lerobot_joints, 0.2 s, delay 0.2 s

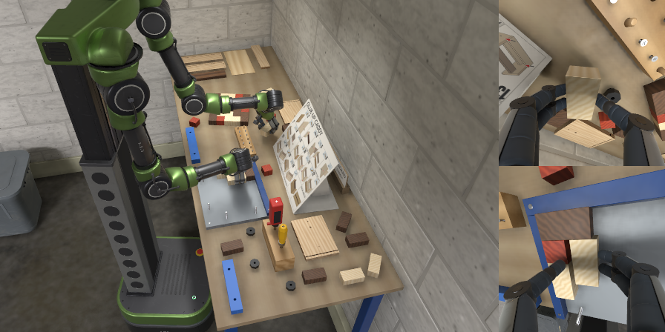R joints -31 -2 88 54 -73 96, 368 89 59, -4 25 -97, 24 -94 -25, 48, tips 0 -33 145, 12 32 146, -12 32 147. L joints 11 11 78 -39 -104 -50, 501 395 71, 16 19 -97, -78 63 0, 34, tips 0 25 144, 12 -26 146, -12 -26 146. Torso joints 803. Base. Camera 452 -1193 1345, -2 72 -69, 100 3 0
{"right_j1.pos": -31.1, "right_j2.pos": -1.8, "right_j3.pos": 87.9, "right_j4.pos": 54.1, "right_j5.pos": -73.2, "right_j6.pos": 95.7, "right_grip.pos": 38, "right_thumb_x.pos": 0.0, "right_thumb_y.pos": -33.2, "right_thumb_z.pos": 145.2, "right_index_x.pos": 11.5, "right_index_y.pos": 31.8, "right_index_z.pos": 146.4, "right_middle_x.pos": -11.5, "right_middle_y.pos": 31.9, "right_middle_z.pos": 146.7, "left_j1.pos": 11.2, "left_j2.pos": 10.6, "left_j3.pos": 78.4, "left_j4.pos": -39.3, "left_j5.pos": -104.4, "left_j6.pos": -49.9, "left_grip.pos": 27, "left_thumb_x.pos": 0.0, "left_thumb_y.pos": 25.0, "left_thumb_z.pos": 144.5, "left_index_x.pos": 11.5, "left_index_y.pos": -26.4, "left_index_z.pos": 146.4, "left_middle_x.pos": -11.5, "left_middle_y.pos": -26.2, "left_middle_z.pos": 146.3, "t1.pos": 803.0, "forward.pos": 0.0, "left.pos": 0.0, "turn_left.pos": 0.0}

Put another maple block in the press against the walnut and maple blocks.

{"right_j1.pos": -32.7, "right_j2.pos": -1.0, "right_j3.pos": 86.9, "right_j4.pos": 53.9, "right_j5.pos": -71.9, "right_j6.pos": 96.6, "right_grip.pos": 39, "right_thumb_x.pos": 0.0, "right_thumb_y.pos": -33.7, "right_thumb_z.pos": 145.3, "right_index_x.pos": 11.5, "right_index_y.pos": 32.4, "right_index_z.pos": 146.4, "right_middle_x.pos": -11.5, "right_middle_y.pos": 32.5, "right_middle_z.pos": 146.7, "left_j1.pos": 11.1, "left_j2.pos": 10.4, "left_j3.pos": 80.4, "left_j4.pos": -39.6, "left_j5.pos": -106.1, "left_j6.pos": -51.2, "left_grip.pos": 16, "left_thumb_x.pos": 0.0, "left_thumb_y.pos": 13.1, "left_thumb_z.pos": 141.5, "left_index_x.pos": 11.5, "left_index_y.pos": -14.4, "left_index_z.pos": 143.4, "left_middle_x.pos": -11.5, "left_middle_y.pos": -14.2, "left_middle_z.pos": 143.3, "t1.pos": 803.0, "forward.pos": 0.0, "left.pos": 0.1, "turn_left.pos": 0.0}
